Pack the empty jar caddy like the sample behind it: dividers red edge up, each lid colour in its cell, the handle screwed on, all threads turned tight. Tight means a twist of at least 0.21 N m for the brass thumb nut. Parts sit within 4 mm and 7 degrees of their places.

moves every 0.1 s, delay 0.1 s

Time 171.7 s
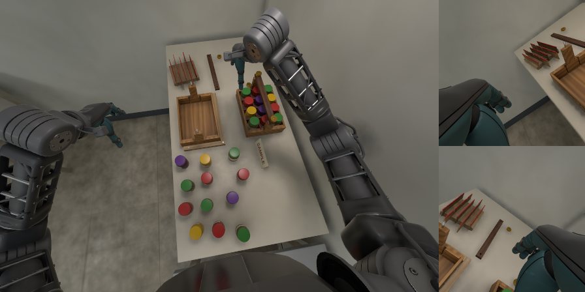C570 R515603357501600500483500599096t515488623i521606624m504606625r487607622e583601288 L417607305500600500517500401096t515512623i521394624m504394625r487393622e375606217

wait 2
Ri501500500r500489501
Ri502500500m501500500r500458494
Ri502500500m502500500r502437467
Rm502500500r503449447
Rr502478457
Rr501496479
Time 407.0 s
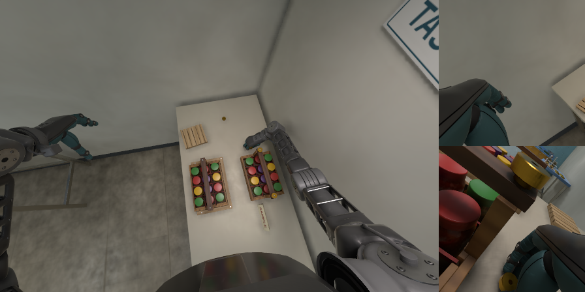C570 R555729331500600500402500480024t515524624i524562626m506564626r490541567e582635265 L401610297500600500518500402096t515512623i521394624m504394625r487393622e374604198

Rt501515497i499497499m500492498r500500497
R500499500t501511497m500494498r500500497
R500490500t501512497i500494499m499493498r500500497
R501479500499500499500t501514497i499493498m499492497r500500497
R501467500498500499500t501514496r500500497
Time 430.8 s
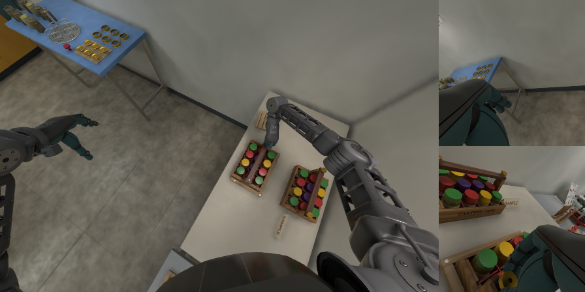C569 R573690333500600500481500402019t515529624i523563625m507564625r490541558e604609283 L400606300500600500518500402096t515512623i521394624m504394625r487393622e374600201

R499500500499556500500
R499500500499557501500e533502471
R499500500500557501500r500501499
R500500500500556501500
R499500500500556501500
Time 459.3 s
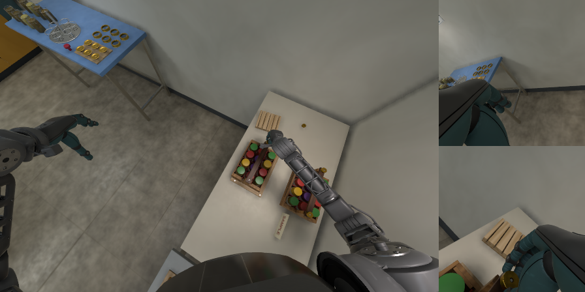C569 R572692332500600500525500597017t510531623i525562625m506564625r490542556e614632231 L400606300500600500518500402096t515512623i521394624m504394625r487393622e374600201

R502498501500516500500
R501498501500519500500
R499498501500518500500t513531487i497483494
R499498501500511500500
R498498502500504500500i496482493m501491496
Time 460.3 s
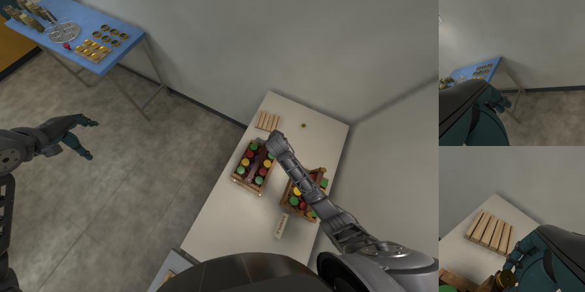C569 R573691332500600500556500583015t511531624i525564625m506559623r490543556e602638231 L400606300500600500518500402096t515512623i521394624m504394625r487393622e374600201

R497498502500513500500
R497498502500508500500
Rt516531486i496480492
hold
hold
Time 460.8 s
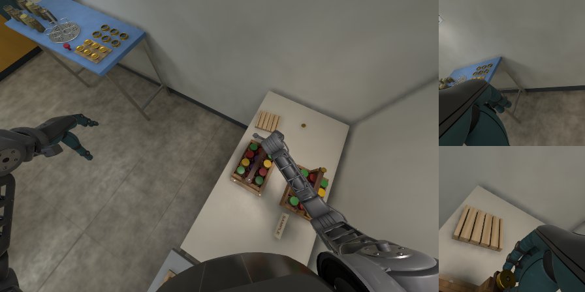C569 R573691332501600500567500574014t511532624i525564625m506559623r490543556e598640232 L400606300500600500518500402096t515512623i521394624m504394625r487393622e374600201

Rt509516495i497490496m500496498
Rt499500500i499500500m500499500
Rt500498500i500502500m500502500
R498499502t501496500i500504500m500504500
R498499502500500501500t503490500i500510500m500511500r500499502
Rt505486500i499511500m500516501r500498506
Rt506488500i499507500r500497507
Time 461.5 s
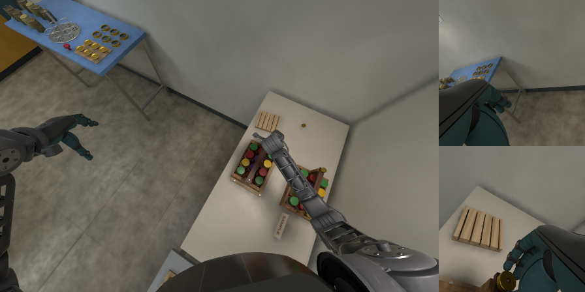C569 R572691332500600500568500574026t510526624i525569625m506565624r490543556e598640233 L400606300500600500518500402096t515512623i521394624m504394625r487393622e374600201

Rt503496500i499502500m500506501r500498506
Rt501501500m500500501r500499504
Rr500500503
R500495499m500499500e504499502
R500486499e505498503
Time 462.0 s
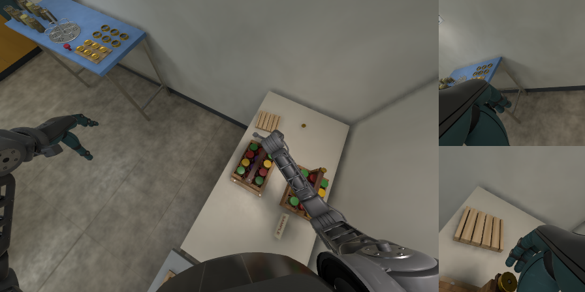C569 R572691332500600500568500574043t515517624i524576625m506576626r490540565e599640233 L400606300500600500518500402096t515512623i521394624m504394625r487393622e374601201

R500479500
R500479501t500501500
R500485500
R500493500
hold
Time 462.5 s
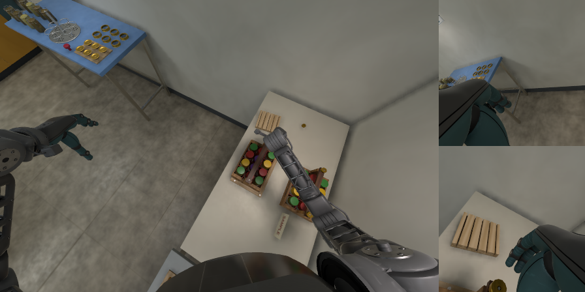C569 R572682332500600500568500574042t515518624i524576625m506575625r490540566e600639234 L400606300500600500518500402096t515512623i521394624m504394625r487393622e374600201

R500500500
hold
B503497497
B512490490
B524480479
B535471470
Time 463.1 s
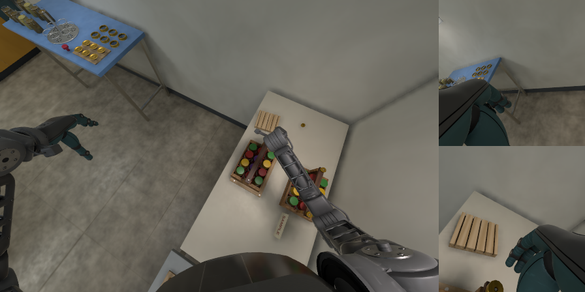C570 R572684327500600500569500572042t515518624i524576625m506575625r490540566e600641230 L400609298500600500516500401096t515512623i521394624m504394625r487393622e373603204

B542467464
B545467463
B542470466
B535476472
B524485481
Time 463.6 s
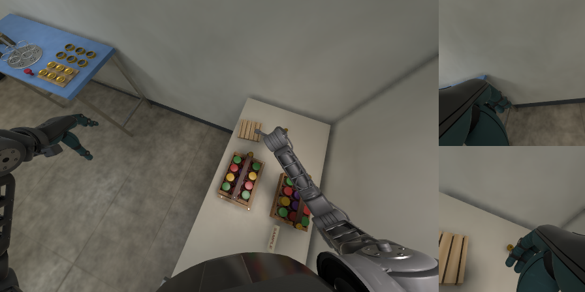C570 R573682329500600500569500573042t515518624i524576625m506575625r490540566e599640229 L400607300500600500516500401096t515512623i521394624m504394625r487393622e373601201

B510494492
hold
hold
hold
hold
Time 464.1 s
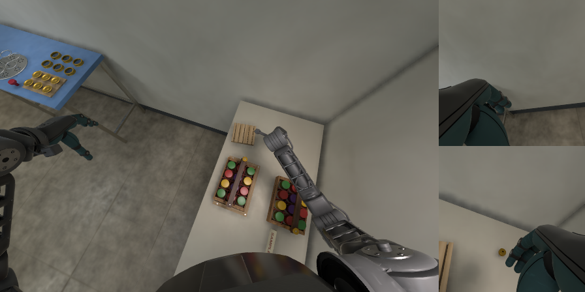C570 R572681325500600500568500573042t515518624i524576625m506575625r490540566e599638226 L400605294500600500517500401096t515512623i521394624m504394625r487393622e373599196

hold
hold
hold
R507500506
R514500512500499500500
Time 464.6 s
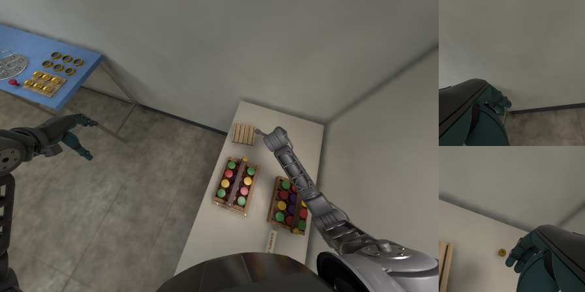C570 R573681325500600500568500573042t515518624i524576625m506575625r490540566e599638226 L401605295500600500517500401096t515512623i521394624m504394625r487393622e373600196

R523501520500498500500
R529502526500497500500
R534505530500497500500
R535509531501497500500
R534514531501497500500
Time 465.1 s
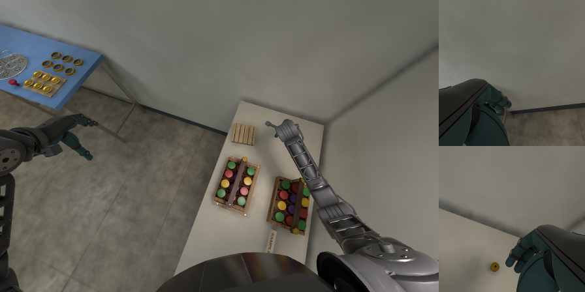C570 R589683339500600500565500576042t515518624i524576625m506575625r490540566e604635234 L401605295500600500517500401096t515512623i521394624m504394625r487393622e373600196

R534519530501497500500
R531525527500496500500
R527532523500496500500e501493519
R521539519501497500500e496495519
R516543515501497500500
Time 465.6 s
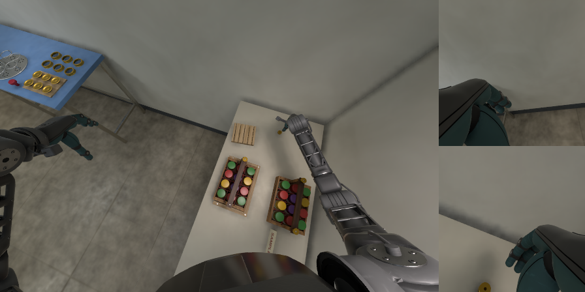C570 R605698353500600500560500580042t515518624i524576625m506575625r490540566e604631245 L401605295500600500517500401096t515512623i521394624m504394625r487393622e373600196

R508543509501497500500
R504539504501498500500
R501531501500498500500
R500521500
R499510501
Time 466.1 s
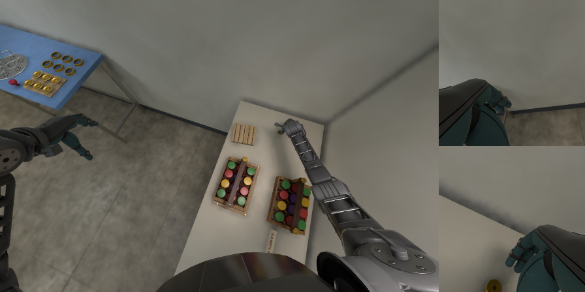C570 R608715356500600500557500582042t515518624i524576625m506575625r490540566e599631251 L401606295500600500517500401096t515512623i521394624m504394625r487393622e373600196

hold
hold
hold
hold
R500509501
R499518503
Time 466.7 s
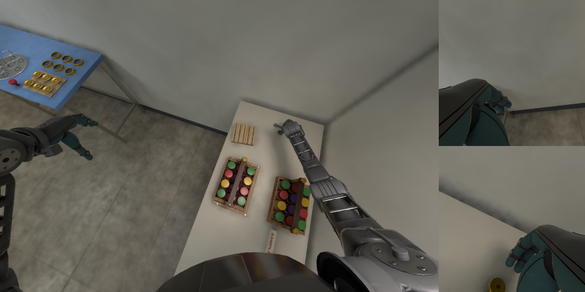C570 R608718356500600500557500582042t515518624i524576625m506575625r490540566e596631253 L401606295500600500517500401096t515512623i521394624m504394625r487393622e373600196

R497520503
R498517501
R500510500
R500504500
hold
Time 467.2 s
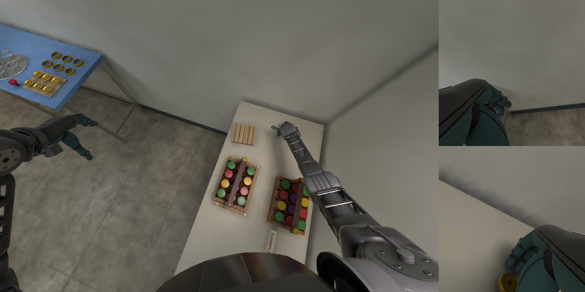C570 R608725357500600500557500582041t515518624i524574625m506575625r490540566e592630258 L401606295500600500517500401096t515512623i521394624m504394625r487393622e373600196

hold
Rt500504500i500496500m500496500
hold
Ri500495500m500496500
Rt500504500i500495500m500496500
Ri500495500m500496500
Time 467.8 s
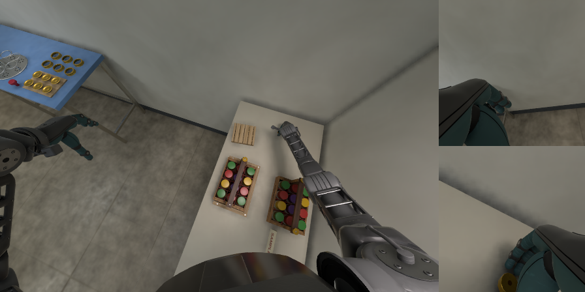C570 R608725357500600500557500582034t515522624i524571625m506570625r490540566e592630258 L401606295500600500517500401096t515512623i521394624m504394625r487393622e373600196

Rt500503500i500495500m500496500
Rt500504500i500495500m500496500
Ri500495500m500496500
Rt500504500i500494500m500496500
Rt500504500i500494499m500496500
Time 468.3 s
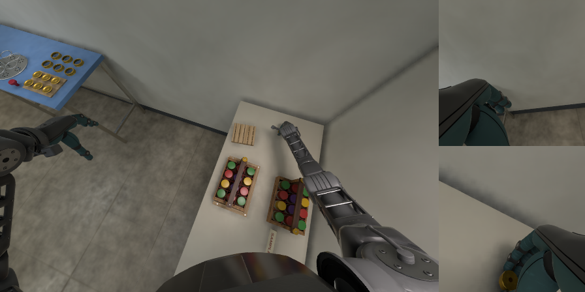C570 R608725357500600501557500582023t515526624i524565626m506564625r490540566e592630258 L401606295500600500517500401096t515512623i521394624m504394625r487393622e373600196

Rt500499500i500493499m500501500
Rt500503499i499497499m500499499
Rt501511497i499495498m500495498r500500498
Rt502520495i498492497m500492497r500500497
R500497498t502521494i498490497m500492497
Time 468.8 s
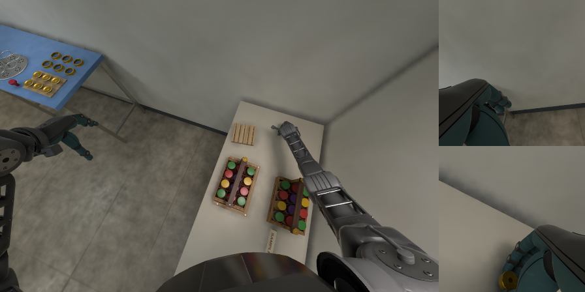C570 R608725357500600500557500582020t515527624i524563625m506562625r490540564e592630258 L401606295500600500517500401096t515512623i521394624m504394625r487393622e373600196

R500489498m500492497r500500497
R501477500500500499500i498489497r500500497
R501467500t501515496i499490497m500493497
R501459500t501512497i499491498m499494498r500500497
R501455500t501513497e523497485
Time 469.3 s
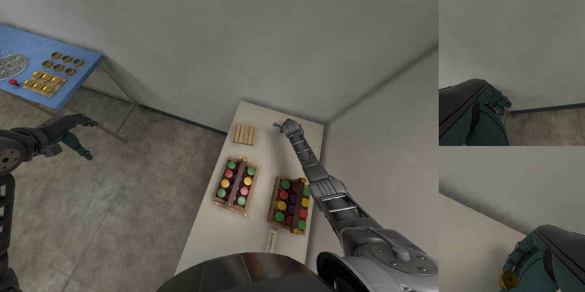C570 R608712356501600500557499582020t515528624i524563626m506562625r490540560e599631251 L401605295500600500517500401096t515512623i521394624m504394625r487393622e373600196

R501452500t501516495i498491497m499493497r500501497
R500452500t502518495i498490497m500492497
R500455500t502519494i498490496r500501498
R500459500r500501499
R500467500r500501499
